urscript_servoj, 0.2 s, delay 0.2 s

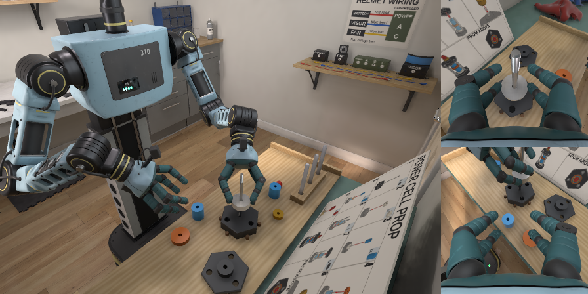R joints -5 31 -1 134 54 -74 71, 448 -152 119, 52 56 -64, 73 -68 0, 50, tips 19 -33 131, 19 33 131, -19 33 131, -19 -33 131. L joints 27 3 -29 95 36 -64 69, 570 -57 113, 49 -67 -56, -80 -60 0, 39, tips 19 28 131, 19 -28 131, -19 -29 131, -19 29 131. Torso joints 691. Base. Camera 814 -416 553, -54 63 -56, 76 65 -1
servoj([-0.0823, 0.5491, -0.0247, 2.3315, 0.9392, -1.2862, 1.2472]) # right
rq_move(141) # right
set_thumb([0.019, -0.033, 0.131]) # right
set_index([0.019, 0.033, 0.131]) # right
set_middle([-0.019, 0.033, 0.131]) # right
set_ring([-0.019, -0.033, 0.131]) # right
servoj([0.4657, 0.0534, -0.5011, 1.6570, 0.6264, -1.1090, 1.2086]) # left
rq_move(165) # left
set_thumb([0.019, 0.028, 0.131]) # left
set_index([0.019, -0.028, 0.131]) # left
set_middle([-0.019, -0.029, 0.131]) # left
set_ring([-0.019, 0.029, 0.131]) # left
set_torso([0.691])
set_base([0.000, 0.000, 0.0000])

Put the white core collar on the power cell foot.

set_thumb([0.019, -0.034, 0.131]) # right
set_index([0.019, 0.033, 0.132]) # right
set_middle([-0.019, 0.033, 0.132]) # right
set_ring([-0.019, -0.033, 0.132]) # right
servoj([0.4080, 0.0596, -0.5142, 1.5809, 0.6375, -0.9958, 1.1359]) # left
rq_move(136) # left
set_thumb([0.019, 0.036, 0.131]) # left
set_index([0.019, -0.036, 0.131]) # left
set_middle([-0.019, -0.026, 0.130]) # left
set_ring([-0.019, 0.026, 0.130]) # left
set_base([0.000, 0.000, 0.0001])
